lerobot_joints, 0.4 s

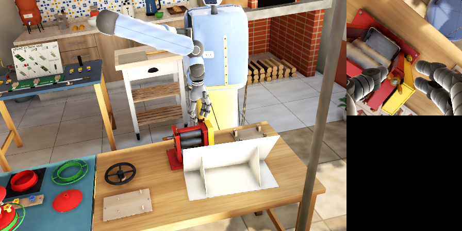R joints 122 33 -117 134 -66 13 49, 549 -119 212, 1 0 -100, -74 67 -1, 43, tips 0 -38 179, 15 28 178, -15 28 178. Torso joints 657. Base. Camera 1887 -82 1039, -85 -11 -52, -7 99 -11
{"j1.pos": 122.3, "j2.pos": 33.1, "j3.pos": -116.6, "j4.pos": 134.1, "j5.pos": -66.2, "j6.pos": 13.2, "j7.pos": 49.4, "grip.pos": 29, "thumb_x.pos": 0.0, "thumb_y.pos": -38.2, "thumb_z.pos": 178.6, "index_x.pos": 15.2, "index_y.pos": 27.6, "index_z.pos": 178.2, "middle_x.pos": -15.2, "middle_y.pos": 27.8, "middle_z.pos": 178.2, "t1.pos": 656.5, "forward.pos": 0.0, "left.pos": 0.0, "turn_left.pos": 0.0}

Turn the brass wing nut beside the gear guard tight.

{"j1.pos": 121.8, "j2.pos": 32.8, "j3.pos": -116.9, "j4.pos": 131.4, "j5.pos": -66.8, "j6.pos": 13.8, "j7.pos": 47.6, "grip.pos": 23, "thumb_x.pos": 0.0, "thumb_y.pos": -29.5, "thumb_z.pos": 176.7, "index_x.pos": 15.2, "index_y.pos": 27.6, "index_z.pos": 178.1, "middle_x.pos": -15.2, "middle_y.pos": 27.8, "middle_z.pos": 178.2, "t1.pos": 656.4, "forward.pos": -0.1, "left.pos": -0.1, "turn_left.pos": 0.0}
